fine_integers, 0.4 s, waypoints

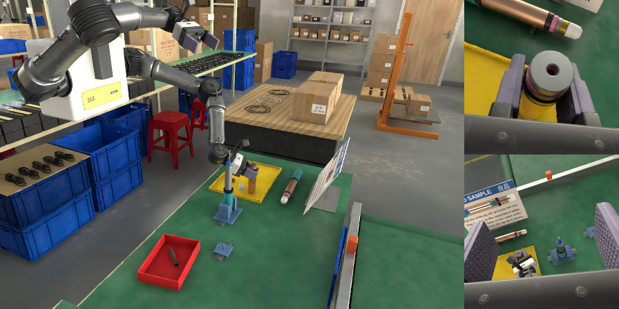R 518 37 1361, 89 -17 -42, -19 -98 0, 94. L 667 191 843, 88 22 -42, 24 -97 0, 32. Base. Camera 1030 -935 1496, -34 83 -44, 92 40 3
51828,3730,136111,25564,-2384,16294,9387,66674,19061,84307,-25252,-3010,-16130,3211,0,0,0

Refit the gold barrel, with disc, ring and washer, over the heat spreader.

51834,3740,136117,25556,-2409,16308,9387,66592,18114,93484,-25321,-2850,-16183,2613,0,-10,-3
